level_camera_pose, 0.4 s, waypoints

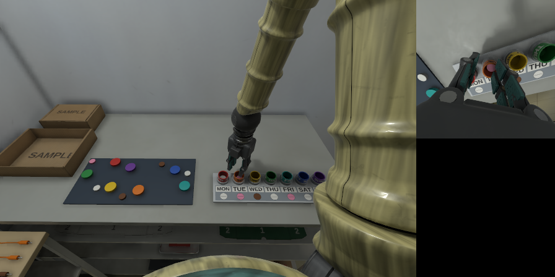R 113 566 463, 0 100 0, 81 0 -59, 37. Base. Head -24 42. Camera 639, 0 67 74, 100 0 0
R528641366500600500581500441037 B500500500 E500500

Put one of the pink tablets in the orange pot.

R528648368500600500580500441037 E501500
